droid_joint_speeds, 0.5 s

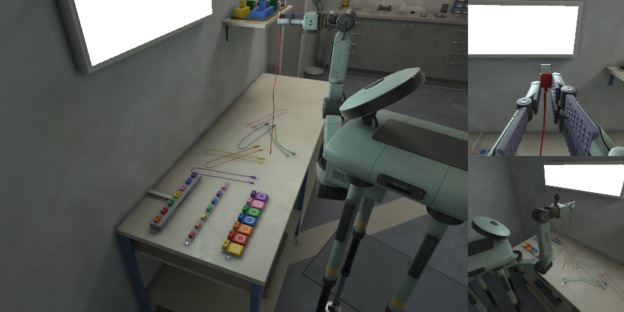R joints 61 114 -2 70 -102 93 4, 633 -206 1524, 96 29 -7, 29 -96 0, 15. Torso joints 586. Base. Camera -95 965 1810, 53 -62 -57, -76 -64 -1

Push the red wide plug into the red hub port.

[0.00, 0.00, 0.00, 0.00, 0.00, 0.00, 0.00, 0.90, 0.000, -0.040, 0.155, -0.006]
